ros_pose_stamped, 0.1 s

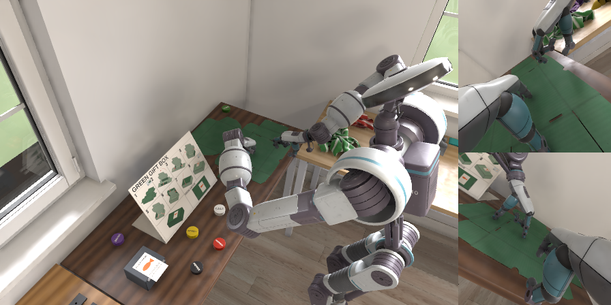R 550 -259 41, 24 1 -97, 96 11 24, 34, tips 23 20 140, 23 96 142, 8 54 93. L 677 -113 18, 1 0 -100, -12 99 0, 85, tips 21 14 152, 22 -127 154, 8 -55 93. Base. Camera -73 1025 1361, 44 -57 -69, -79 -62 1
right_pose: {position: {x: 0.5499, y: -0.2588, z: 0.0407}, orientation: {x: 0.661, y: 0.740, z: 0.086, w: 0.087}}
right_gripper: {position: 0.0345}
right_thumb: {thumb_x: 0.0231, thumb_y: 0.0203, thumb_z: 0.1399}
right_index: {index_x: 0.0234, index_y: 0.0960, index_z: 0.1415}
right_middle: {middle_x: 0.0085, middle_y: 0.0542, middle_z: 0.0929}
left_pose: {position: {x: 0.6768, y: -0.1127, z: 0.0176}, orientation: {x: -0.062, y: 0.998, z: -0.002, w: 0.003}}
left_gripper: {position: 0.0845}
left_thumb: {thumb_x: 0.0215, thumb_y: 0.0142, thumb_z: 0.1517}
left_index: {index_x: 0.0217, index_y: -0.1268, index_z: 0.1536}
left_middle: {middle_x: 0.0083, middle_y: -0.0546, middle_z: 0.0934}
base: {forward: 0.0000, left: 0.0000, turn_left: 0.000}

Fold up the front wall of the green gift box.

right_pose: {position: {x: 0.5532, y: -0.2598, z: 0.0384}, orientation: {x: 0.661, y: 0.741, z: 0.085, w: 0.085}}
right_gripper: {position: 0.0348}
right_thumb: {thumb_x: 0.0231, thumb_y: 0.0199, thumb_z: 0.1401}
right_index: {index_x: 0.0234, index_y: 0.0962, index_z: 0.1416}
right_middle: {middle_x: 0.0085, middle_y: 0.0536, middle_z: 0.0928}
left_pose: {position: {x: 0.6763, y: -0.1080, z: -0.0113}, orientation: {x: -0.063, y: 0.997, z: 0.040, w: -0.004}}
left_gripper: {position: 0.0695}
left_thumb: {thumb_x: 0.0215, thumb_y: 0.0082, thumb_z: 0.1537}
left_index: {index_x: 0.0234, index_y: -0.1127, index_z: 0.1567}
left_middle: {middle_x: 0.0084, middle_y: -0.0539, middle_z: 0.0936}
base: {forward: -0.0001, left: 0.0001, turn_left: 0.000}
